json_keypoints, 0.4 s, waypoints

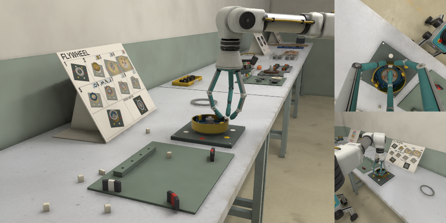R 465 -440 59, 0 0 -100, -8 100 0, 27, tips 0 -20 199, 17 10 199, -18 10 199. Base. Camera 207 598 356, 39 -88 -26, -91 -41 0
{"arm": {"points": [464.9, -439.7, 178.6, 467.2, -463.3, 58.6, 463.2, -416.2, 58.6], "thumb": [0.0, -20.2, 199.2], "index": [17.2, 9.9, 199.1], "middle": [-17.5, 9.8, 198.9]}, "base": [0.0, 0.0, 0.000]}

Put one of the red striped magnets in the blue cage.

{"arm": {"points": [464.6, -430.7, 193.2, 465.6, -454.4, 73.2, 464.1, -406.8, 73.3], "thumb": [0.0, -20.3, 199.1], "index": [16.4, 9.6, 199.0], "middle": [-17.0, 9.6, 199.0]}}
